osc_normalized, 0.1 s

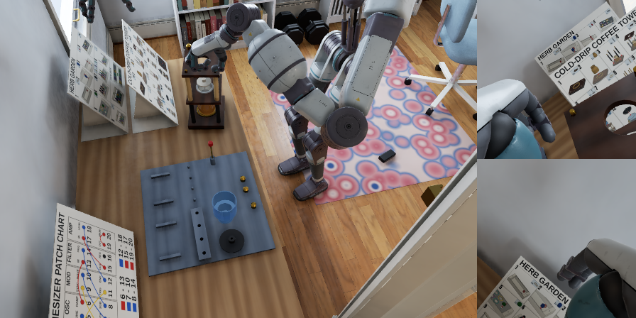R 817 -219 462, 0 0 -100, 100 0 0, 119, tips 21 -14 152, 30 130 154, 6 130 155. L 578 46 324, 5 -2 -100, -94 35 -5, 16, tips 24 -33 133, 26 -84 135, 9 -54 93. Base. Camera 881 1011 1162, -24 -55 -80, -91 41 -1

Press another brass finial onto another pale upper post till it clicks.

[0.000, 0.000, 0.000, 0.000, 0.000, 0.000, -1.00, 0.000, 0.000, 0.000, 0.000, 0.000, 0.000, 0.000, 0.000, 0.000, -0.008, 0.134, -0.072, -0.009, -0.008, 0.071, 0.73, 0.000, 0.000, 0.000, 0.000, 0.000, 0.000, 0.000, 0.000, 0.000, 0.000, 0.000, 0.000]
